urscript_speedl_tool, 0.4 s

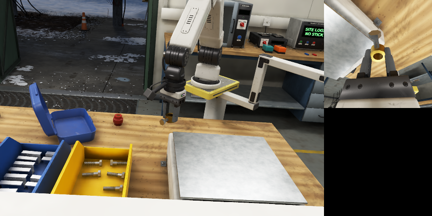R 57 381 744, 0 100 0, -79 0 61, 25. Camera 1441, 4 43 90, 100 -8 0

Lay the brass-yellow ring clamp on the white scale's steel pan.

speedl(in_tool([0.013, -0.235, -0.012, -0.01, 0.00, -0.48]), a=5)
rq_move(255)
